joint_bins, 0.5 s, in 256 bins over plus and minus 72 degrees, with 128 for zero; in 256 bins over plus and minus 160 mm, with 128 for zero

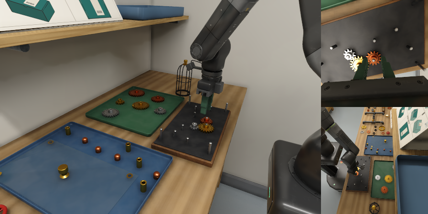R joints 23 40 106 -1 33 -13, 403 -216 77, 1 -1 -100, -16 -99 1, 30. Torso joints 465. Camera 263 483 428, 38 -81 -45, -90 -44 4

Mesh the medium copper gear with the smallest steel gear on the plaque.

130 136 100 131 143 124 69 128
